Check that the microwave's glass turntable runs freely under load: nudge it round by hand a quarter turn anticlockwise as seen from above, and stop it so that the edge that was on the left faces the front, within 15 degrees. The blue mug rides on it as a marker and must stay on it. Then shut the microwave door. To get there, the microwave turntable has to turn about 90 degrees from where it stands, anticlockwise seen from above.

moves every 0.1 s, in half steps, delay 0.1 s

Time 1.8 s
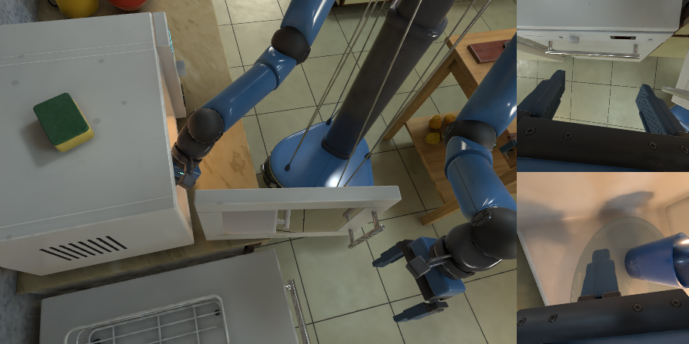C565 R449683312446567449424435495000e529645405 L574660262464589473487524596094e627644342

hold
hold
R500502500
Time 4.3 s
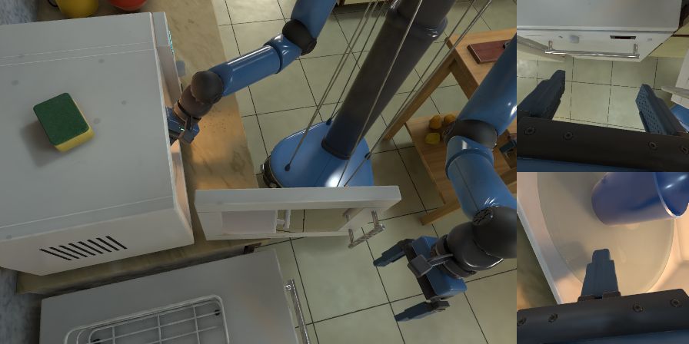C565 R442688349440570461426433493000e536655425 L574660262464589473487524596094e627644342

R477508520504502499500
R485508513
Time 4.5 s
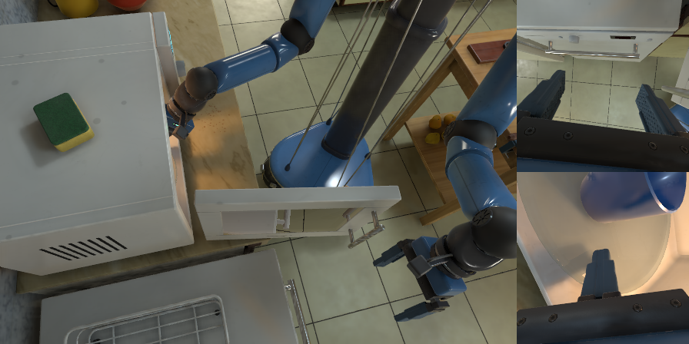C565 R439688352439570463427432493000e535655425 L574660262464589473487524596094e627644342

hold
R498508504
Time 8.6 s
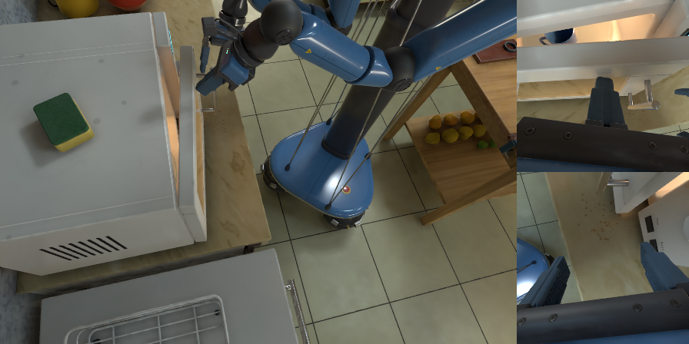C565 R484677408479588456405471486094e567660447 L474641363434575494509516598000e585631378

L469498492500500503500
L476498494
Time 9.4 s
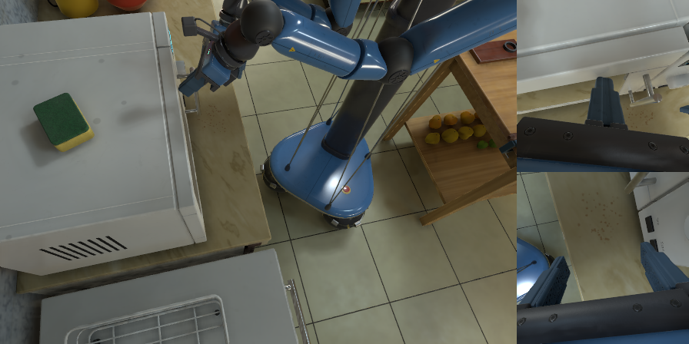C565 R484677408479588456405471486094e567660447 L468641362433574493509517598000e581626378

hold
L499498498
L508498501
L522500505500500500540
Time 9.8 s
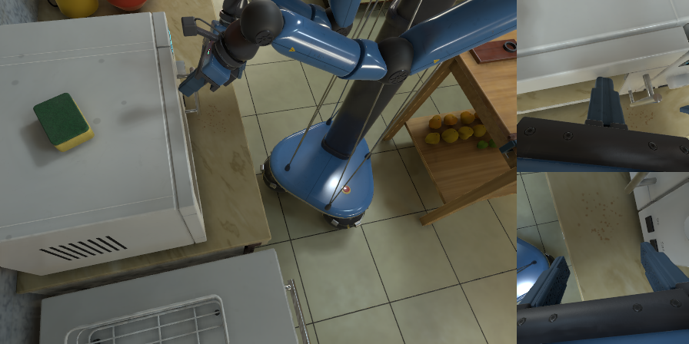C565 R484677408479588456405471486094e567660447 L468641362433574493509517598000e581626378

L549504511500500497540
L570502517499500496540
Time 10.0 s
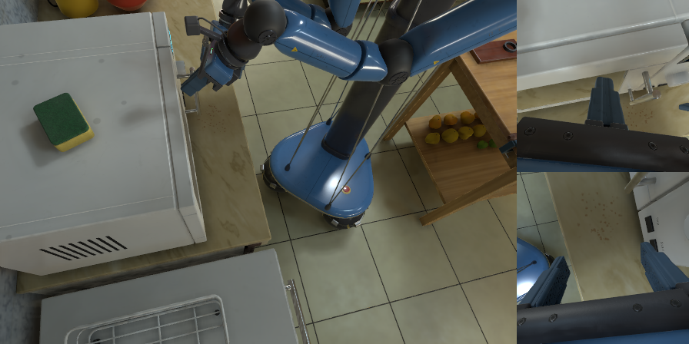C565 R484677408480588456405471486094e567660447 L471641363434575493509517598000e584630378

L577502518499500496540
L574502518499500496540
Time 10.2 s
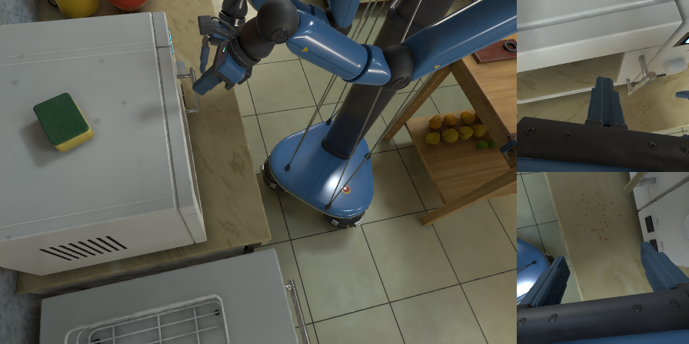C565 R484677408480588456405471486094e567660447 L479641365435575493509517598006e589635380

L556502513499500496540
L533502508500500497540
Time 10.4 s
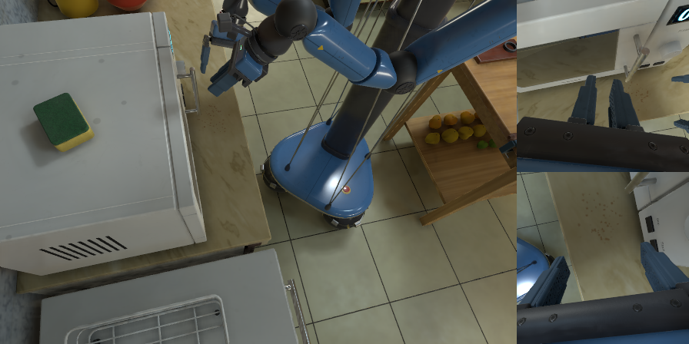C565 R484677408479588456405471486094e567660447 L487642367436576493510518598035e593639380

L514502504500500497540
L503500500500500497537
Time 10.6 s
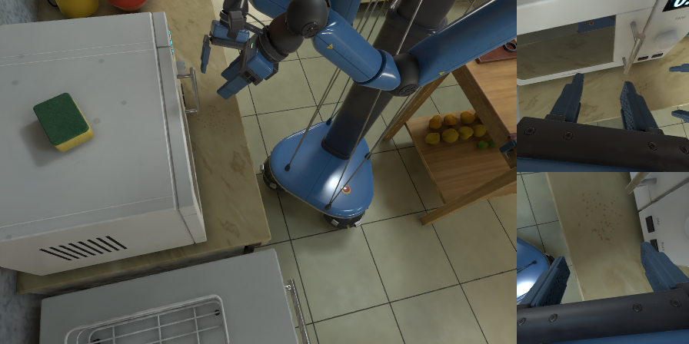C565 R484677408479588456405471486094e567660447 L490642367436577493510518598064e594640381

hold
hold
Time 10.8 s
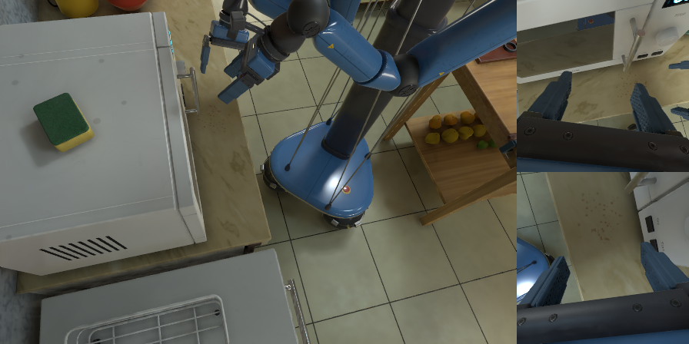C565 R484677408480588456405471486094e567660447 L490642367437577493510517598092e594640381

hold
hold
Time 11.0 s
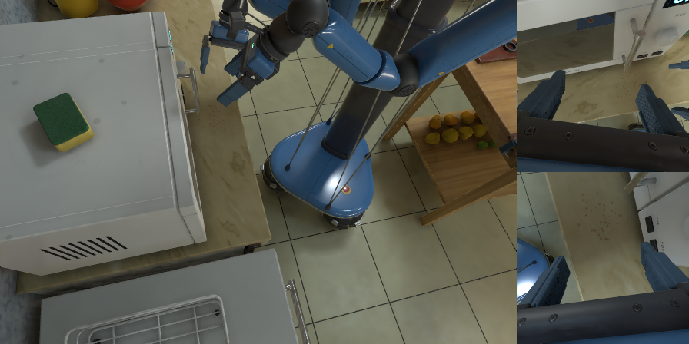C565 R484677408479588456405471486094e567660447 L490642367437577493510517598094e594640381

hold
L500500500
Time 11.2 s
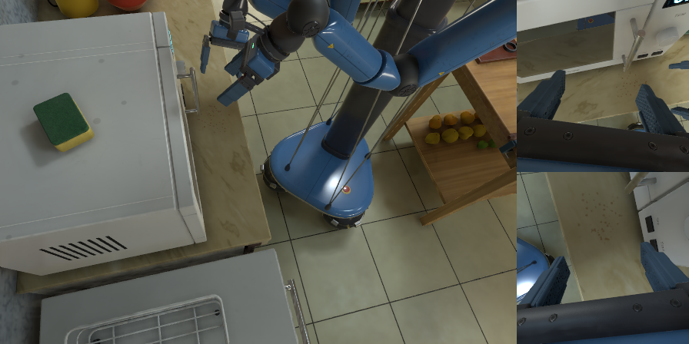C565 R484677408479588456405471486094e567660447 L490642367437577493510517598094e594640381

hold
hold
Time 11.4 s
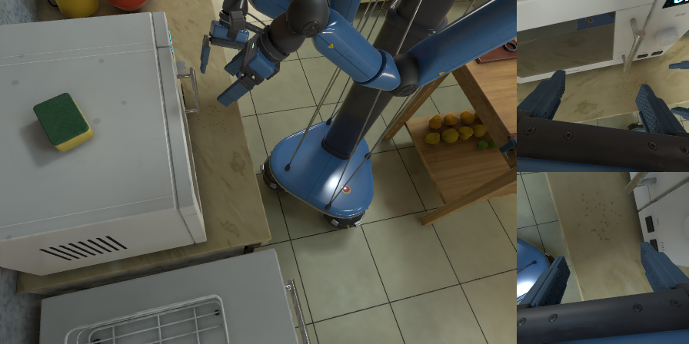C565 R484677408479588456405471486094e567660447 L490642367437577493510517598094e594640381

hold
hold
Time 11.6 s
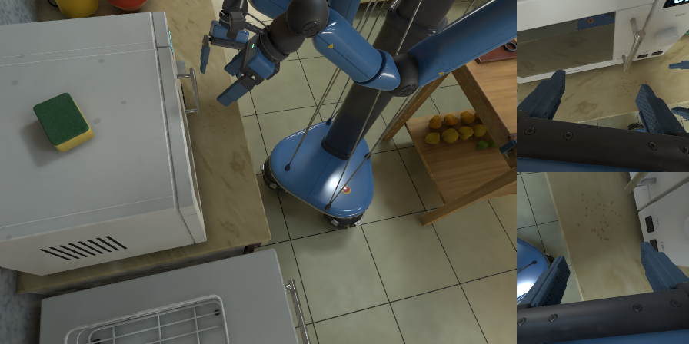C565 R484677408479588456405471486094e567660447 L490642367437577493510517598094e594640381

hold
hold
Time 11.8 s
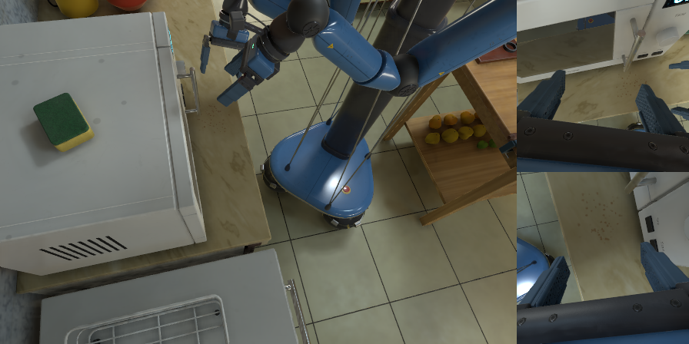C565 R484677408479588456405471486094e567660447 L490642367437577493510517598094e594640381

done
